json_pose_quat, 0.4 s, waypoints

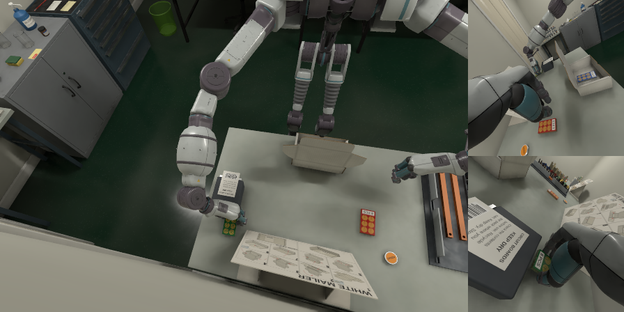R 899 -295 33, 8 2 -100, -3 100 2, 49, tips 21 20 153, 31 90 154, 6 89 154. L 669 294 218, 5 -20 -98, -23 95 -21, 8, tips 21 -44 154, 30 -73 155, 6 -72 154. Base. Camera 1125 -102 1094, -43 -21 -88, -24 96 -12
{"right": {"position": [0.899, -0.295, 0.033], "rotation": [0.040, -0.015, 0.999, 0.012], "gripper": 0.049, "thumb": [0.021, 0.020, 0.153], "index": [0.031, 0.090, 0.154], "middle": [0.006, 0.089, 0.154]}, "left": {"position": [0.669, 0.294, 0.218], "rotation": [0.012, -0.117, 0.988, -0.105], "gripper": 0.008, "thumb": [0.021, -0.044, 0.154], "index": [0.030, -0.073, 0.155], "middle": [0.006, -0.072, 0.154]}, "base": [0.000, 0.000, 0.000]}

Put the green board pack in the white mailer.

{"right": {"position": [0.899, -0.295, 0.128], "rotation": [0.038, -0.014, 0.999, 0.014], "gripper": 0.033, "thumb": [0.023, 0.039, 0.150], "index": [0.030, 0.077, 0.152], "middle": [0.006, 0.085, 0.153]}, "left": {"position": [0.668, 0.294, 0.218], "middle": [0.006, -0.072, 0.155]}}
